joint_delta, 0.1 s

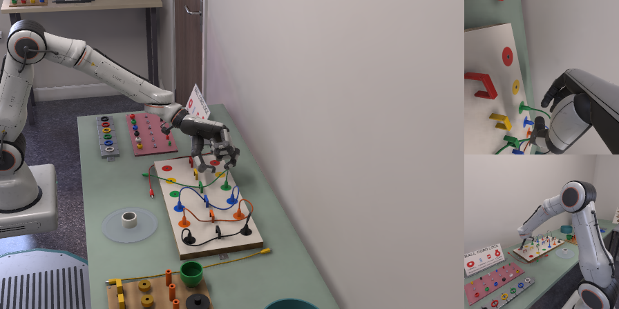R joints 2 13 113 -106 42 44, 686 -201 79, 8 -79 -60, 100 5 7, 11, tips 24 43 155, 25 90 156, 9 62 105, -14 57 94, -30 56 84. Torso joints 333. Base. Camera 301 -1518 1002, 26 81 -53, 96 -28 4

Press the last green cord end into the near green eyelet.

R511478472691504394499t500500500i500499500m500500500r500500500l501499501
